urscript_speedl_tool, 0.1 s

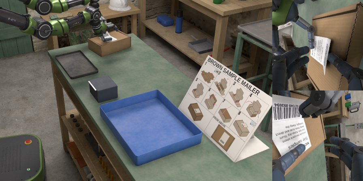R -148 911 2077, 62 52 59, 49 -84 24, 50, tips 0 -34 145, 12 33 147, -12 33 147. L -210 915 2137, 41 52 -74, -36 84 40, 36, tips 0 29 146, 12 -25 147, -12 -25 147. Base. Camera 1878, 0 54 84, 100 0 0

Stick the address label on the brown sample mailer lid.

speedl(in_tool([0.006, 0.000, -0.001, 0.00, 0.00, 0.00]), a=5) # right
rq_move(121) # right
set_thumb([0.000, 0.000, 0.000]) # right
set_index([0.000, 0.000, 0.000]) # right
set_middle([0.000, 0.000, 0.000]) # right
speedl(in_tool([0.000, 0.004, -0.008, 0.00, 0.00, 0.00]), a=5) # left
rq_move(186) # left
set_thumb([0.000, 0.000, 0.000]) # left
set_index([0.000, 0.000, 0.000]) # left
set_middle([0.000, 0.000, 0.000]) # left
set_base([0.000, 0.000, 0.00])
